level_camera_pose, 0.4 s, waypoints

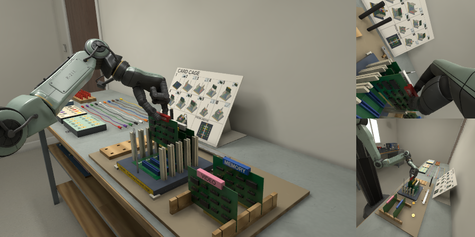R -62 246 785, 39 82 -43, 82 -9 57, 0, tips 19 43 148, 22 68 150, 8 54 76, -14 51 67. Base. Camera 447, -1 32 95, 100 4 0
R484562446539582457582491557000t500500500i500500500m500500500r500500500 B500500500

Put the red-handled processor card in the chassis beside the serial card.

R484571446539582458582491557000t502515495i503485494m500499500
